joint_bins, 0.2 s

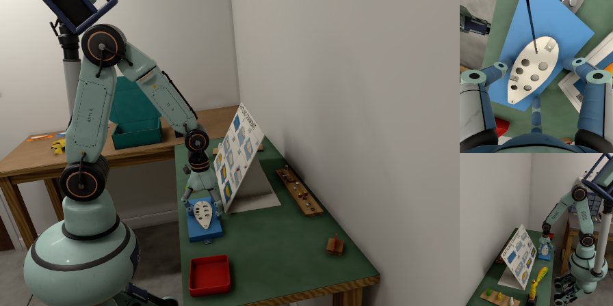R joints 1 7 137 1 28 0, 299 -4 34, 0 0 -100, 100 -2 0, 94, tips 0 -51 147, 48 27 147, -50 29 146. Torso joints 242. Base. Camera 238 -937 625, 15 91 -40, 97 -21 -10

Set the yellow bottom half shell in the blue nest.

128 127 128 128 129 128 161 128 128 128 128 128 128 132 126 128 128 128 128 128
